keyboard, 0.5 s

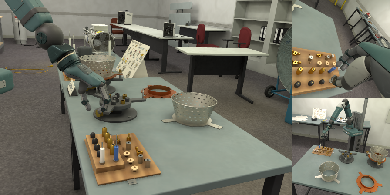R -141 289 730, 6 100 3, 95 -5 -30, 25, tips 16 27 123, 23 67 124, 6 68 124. Base. Camera 459, 2 32 95, 100 -5 0

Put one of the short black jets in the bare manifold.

> a2 f92 w17 q2 z10 thumb 0 -3 1 index 0 3 1 middle 0 3 1
